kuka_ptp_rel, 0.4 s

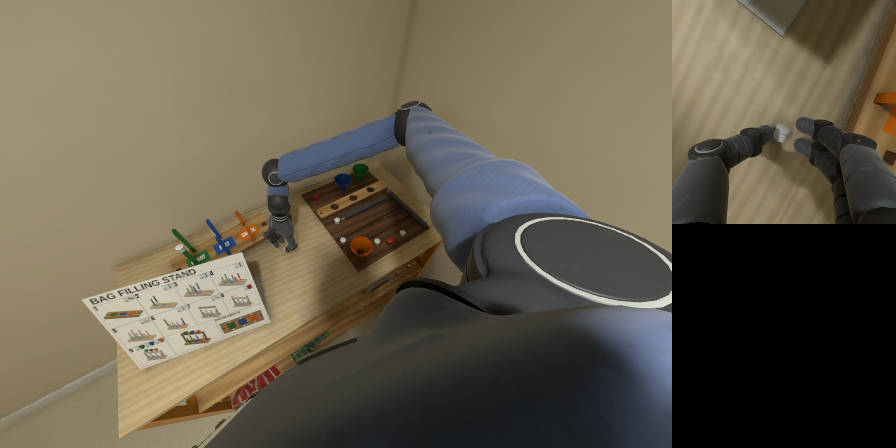R joints 74 37 -100 105 -66 -15 134, 664 -114 51, 0 14 -99, 93 36 5, 27, tips 0 -26 177, 15 24 178, -15 24 178. Torso joints 920. Base. Head -31 53. Camera 121 -45 867, 51 -31 -80, -52 -85 0

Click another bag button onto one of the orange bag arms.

PTP_REL {A1 -0.97, A2 -0.45, A3 -1.52, A4 -1.88, A5 1.77, A6 -0.27, A7 -2.31}
GRIP(27.6)
